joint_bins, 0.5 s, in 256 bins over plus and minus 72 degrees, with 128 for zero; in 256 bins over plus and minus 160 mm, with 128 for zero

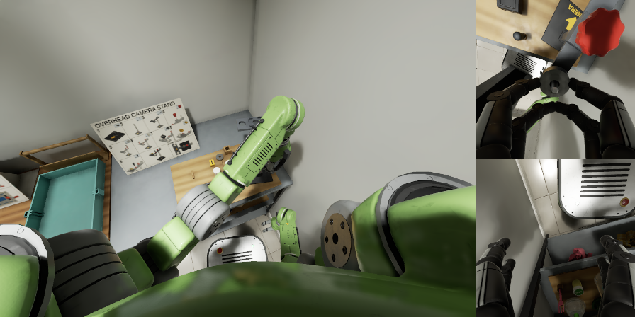R joints 21 -22 0 80 161 68 51, 216 -250 647, 0 0 -100, 0 100 0, 126, tips 18 -74 147, 18 74 147, -18 74 147, -18 -74 147. L joints -50 4 84 28 120 154 -72, 371 -179 1130, -5 -6 -100, 51 -86 2, 35, tips 19 24 146, 18 -27 146, -18 -5 140, -18 5 140. Torso joints 832. Base. Head -7 59. Camera 99 -10 1663, 51 -7 -85, -13 -99 0

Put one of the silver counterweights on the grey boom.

128 128 128 128 128 128 128 255 128 128 128 128 128 128 128 128 128 128 128 128 128 127 125 131 130 126 130 42 128 128 128 128 128 128 128 128 128 128 128 128 128 128 128 128 128 128
